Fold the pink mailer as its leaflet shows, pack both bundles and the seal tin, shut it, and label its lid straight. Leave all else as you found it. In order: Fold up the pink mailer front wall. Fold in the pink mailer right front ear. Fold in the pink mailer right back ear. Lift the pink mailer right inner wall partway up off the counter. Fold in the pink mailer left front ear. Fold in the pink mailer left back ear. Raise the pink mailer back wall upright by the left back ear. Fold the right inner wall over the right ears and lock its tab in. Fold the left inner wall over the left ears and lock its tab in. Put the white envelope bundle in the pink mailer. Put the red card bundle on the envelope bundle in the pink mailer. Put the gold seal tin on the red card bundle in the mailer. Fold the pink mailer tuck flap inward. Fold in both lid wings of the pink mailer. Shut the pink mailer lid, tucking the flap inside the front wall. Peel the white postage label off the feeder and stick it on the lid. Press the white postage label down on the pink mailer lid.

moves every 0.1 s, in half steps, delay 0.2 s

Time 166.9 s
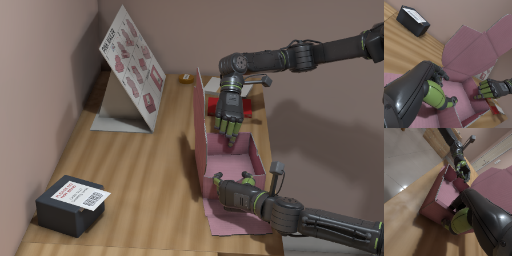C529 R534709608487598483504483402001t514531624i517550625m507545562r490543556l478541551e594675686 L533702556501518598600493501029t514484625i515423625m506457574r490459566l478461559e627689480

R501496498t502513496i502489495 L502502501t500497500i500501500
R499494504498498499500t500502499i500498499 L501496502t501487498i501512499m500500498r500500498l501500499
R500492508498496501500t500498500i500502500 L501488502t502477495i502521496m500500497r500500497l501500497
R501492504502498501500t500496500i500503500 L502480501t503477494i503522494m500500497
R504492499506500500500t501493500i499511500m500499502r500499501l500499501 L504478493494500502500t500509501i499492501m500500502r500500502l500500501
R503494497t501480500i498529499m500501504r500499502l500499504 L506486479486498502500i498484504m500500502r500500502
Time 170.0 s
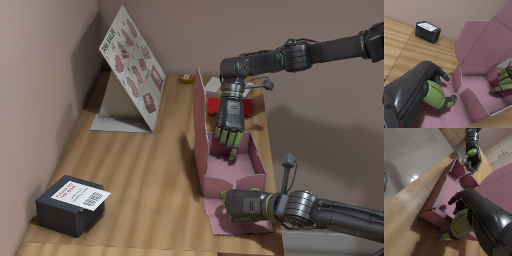C529 R534713605486599501505502400048t515504624i515589625m506544575r490540566l479539559e589672681 L535708544493550586600500508025t515481624i515426626m507457574r490460566l479461559e629674469

hold
hold
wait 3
R503496503
hold
hold
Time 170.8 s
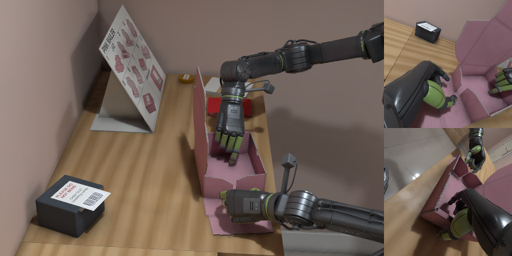C529 R534714605486599504505505400048t515504624i515589625m506544575r490540566l479539559e589672680 L535708544493550586600500508025t515481624i515426626m507457574r490460566l479461559e629674469

R502498501
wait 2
R502504501
R502510501
R501512502
R500512500
R502514501502500499500
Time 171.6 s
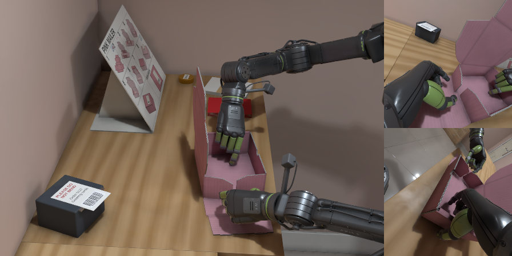C529 R535715605486599504505505400048t515504624i515589625m506544575r490540566l479539559e589673680 L535708544493550586600500508025t515481624i515426626m507457574r490460566l479461559e629674469

R503516503i500501501
hold
R501516504i501502501
hold
hold
